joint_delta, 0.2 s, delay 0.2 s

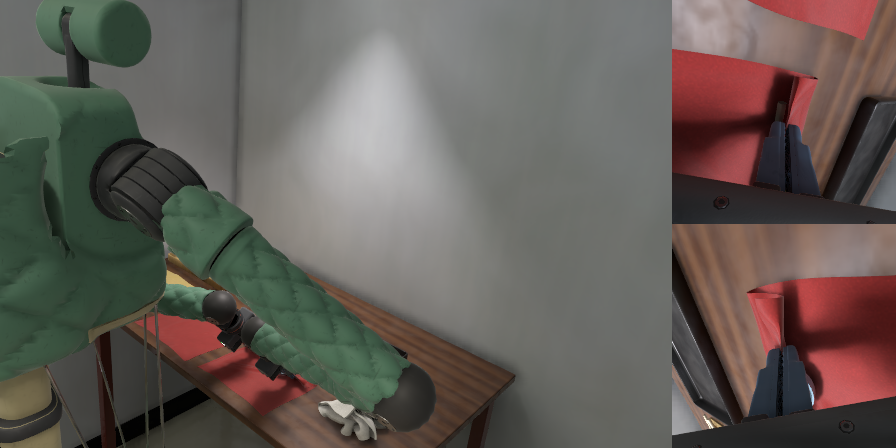R joints 36 54 -91 129 -1 -74 0, 497 -187 33, 59 1 -81, -81 -1 -59, 2. L joints 17 26 -70 120 -10 -90 -18, 499 -27 33, 59 1 -81, 81 0 59, 2. Torso joints 855. Base. Camera -443 -1088 957, 71 60 -35, 67 -74 9

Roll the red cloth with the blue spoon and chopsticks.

R496500487500469498521501 L491504491501475509511501 B500500500
